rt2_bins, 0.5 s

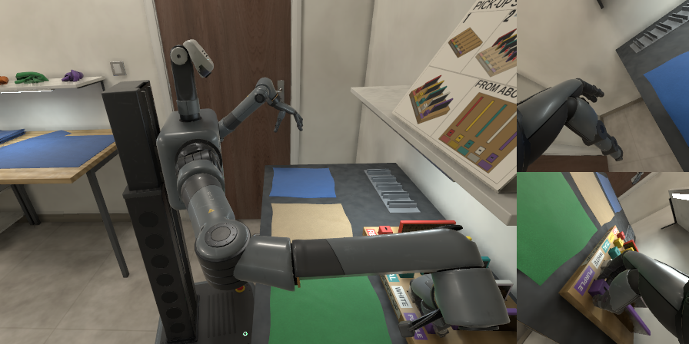R 513 -561 849, 33 -6 -94, 17 99 0, 24, tips 17 26 123, 25 68 124, 6 67 125, -13 42 56. L 451 380 951, 0 0 -100, -100 0 0, 96, tips 17 13 122, 29 -106 123, 6 -107 125, -18 -107 121. Base. Camera 140 -881 1379, 11 89 -45, 99 -15 -5

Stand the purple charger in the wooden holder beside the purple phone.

0 128 128 128 128 128 128 177 126 111 132 129 139 130 128 139 131 128 128 128 128 128 128 128 128 128 0 128 128 128 128 128 128 128 128 128 128 128 128 128 128 128
